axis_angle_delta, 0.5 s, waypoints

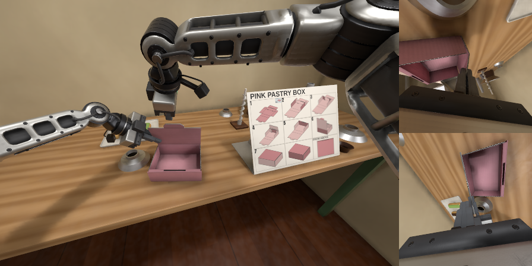R 513 4 225, 47 6 -88, -88 17 -45, 0. L 571 62 101, 23 -70 -67, 87 -16 47, 2. Base. Camera 127 -17 414, 81 -16 -56, -19 -98 0

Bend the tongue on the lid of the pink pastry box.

right position: -0.7 0.1 -2.7; rotation: -0.13 -0.99 0.05 0.2
left position: 0.0 0.0 0.0; rotation: 0.68 0.72 -0.14 0.4; gripper: 0.0
base: 0.0 0.0 0.0
